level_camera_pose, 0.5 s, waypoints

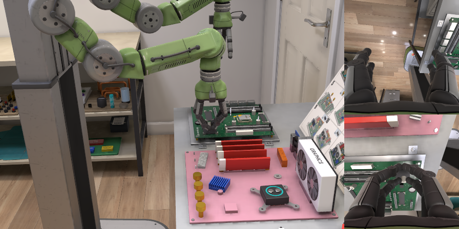R 96 540 1130, 1 100 3, -100 1 0, 0, tips 18 -6 146, 18 7 146, -18 17 147, -18 -7 146. L 173 420 1534, 0 100 0, 6 0 -100, 126, tips 18 74 147, 18 -74 147, -18 -74 147, -18 74 147. Base. Camera 588, -2 41 91, 100 4 0
R524635533501600503400501500000t500500500i500500500m500500500r500500500 L543605633500600500506500400126t500500500i500500500m500500500r500500500 B500500500

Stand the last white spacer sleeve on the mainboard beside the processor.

R524638532501600503400501500000t500503499i500496499m500493498r500505498 L543605634500600500506500400126 B500501500
